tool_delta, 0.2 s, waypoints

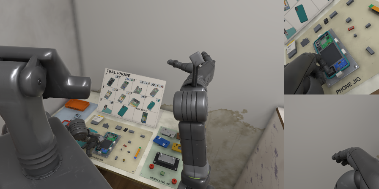R 156 222 564, -32 0 95, 94 -10 32, 96, tips 15 -12 123, 21 106 124, 4 106 125, -13 107 122, -28 104 102. L -205 787 665, -6 99 -15, -35 -16 -92, 37, tips 15 -10 114, 15 -81 114, 6 -43 74, -10 -41 66, -21 -39 60. Base. Camera 814, 3 54 84, 100 -5 0

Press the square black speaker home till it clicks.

R500500500500500500500t500500500i500500500r500500500 L500501514498500500501t500500500i500498502m500500500r500500500l500500500 B500500500
